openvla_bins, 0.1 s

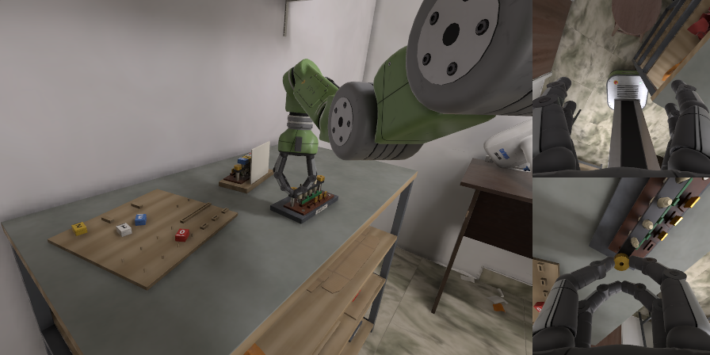R 67 30 691, -7 96 26, 99 9 -8, 14, tips 18 -14 145, 18 16 146, -18 5 142, -18 -5 142. L -264 116 118, -5 93 37, 16 -36 92, 126, tips 18 74 147, 18 -74 147, -18 -74 147, -18 74 147. Base. Camera 357, 6 -93 -37

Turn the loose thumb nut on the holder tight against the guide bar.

126 128 130 126 167 144 0 128 128 128 128 128 128 128 128 128 128 128 128 128 128 128 128 128 128 255 128 128 128 128 128 128 128 128 128 128 128 128 128 128 128
